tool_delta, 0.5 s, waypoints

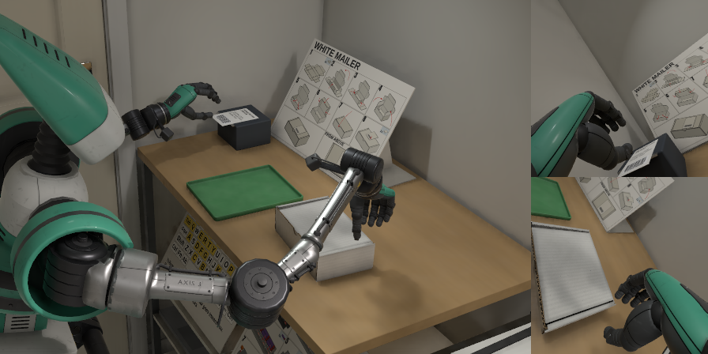R 218 887 1417, -1 100 0, 40 1 92, 45, tips 15 17 125, 21 77 126, 4 77 125, -13 78 122, -27 80 109. L -125 875 1982, 71 47 53, -38 88 -28, 27, tips 15 -26 124, 21 -68 126, 4 -68 125, -13 -69 121, -27 -71 109. Base. Camera 1834, 1 48 88, 100 -2 0

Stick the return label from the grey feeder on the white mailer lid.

R500500500500500500499t500500500i500500500m500500500r500500500l500500500 L467543533498501500498t500500500i500502500m500501500r500502500l500502500 B500500500
